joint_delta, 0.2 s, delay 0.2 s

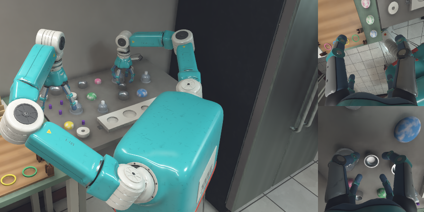R joints 87 88 -94 81 -73 78 97, 474 -540 53, 0 0 -100, -2 100 0, 69, tips 0 -41 123, 41 0 123, 0 41 123, -41 0 123. L joints 117 42 -67 85 -62 107 -15, 412 75 301, 0 0 -100, 0 -100 0, 126, tips 0 73 123, 73 0 123, 0 -73 123, -73 0 123. Torso joints 359. Base. Camera -249 913 1023, 27 -78 -57, -91 -39 10

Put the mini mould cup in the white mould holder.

R494489458504507450501486t500508500i492500500m500492500r508500500 L501500500499501501500500 T499 B500500500
